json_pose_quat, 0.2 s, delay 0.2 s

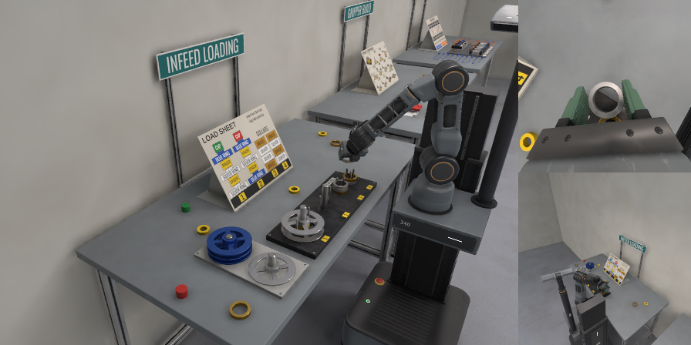R 74 -335 107, -56 -45 -69, -63 77 1, 53. Base. Camera 1470 205 824, -72 -50 -48, -57 82 -1
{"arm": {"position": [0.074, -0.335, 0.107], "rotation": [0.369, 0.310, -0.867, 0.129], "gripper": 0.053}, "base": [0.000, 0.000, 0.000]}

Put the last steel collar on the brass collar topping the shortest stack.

{"arm": {"position": [0.124, -0.303, 0.113], "rotation": [0.370, 0.316, -0.865, 0.127], "gripper": 0.042}}
